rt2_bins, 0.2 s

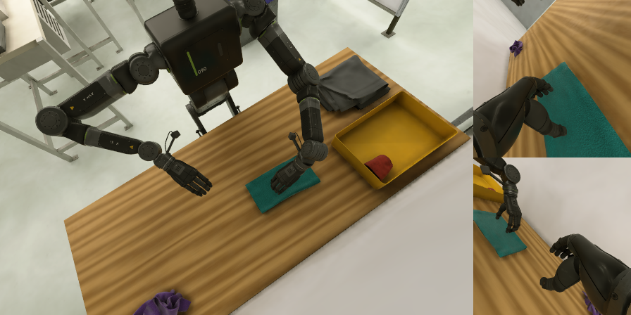R 387 -270 993, 38 18 -91, 82 38 42, 60, tips 15 9 124, 21 84 126, 4 84 125, -13 85 122, -27 87 109. L 516 21 852, 0 -2 -100, 4 100 -2, 84, tips 15 3 124, 21 -96 125, 4 -96 125, -13 -97 121, -28 -97 106. Base. Camera 731 -203 1786, -41 11 -91, 53 84 -14

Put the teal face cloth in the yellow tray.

0 128 128 128 128 128 128 97 128 128 128 128 128 128 128 128 128 128 128 128 128 128 128 127 127 118 128 128 126 31 128 128 128 128 128 128 128 128 128 128 128 128 128 128 128 128 128 128
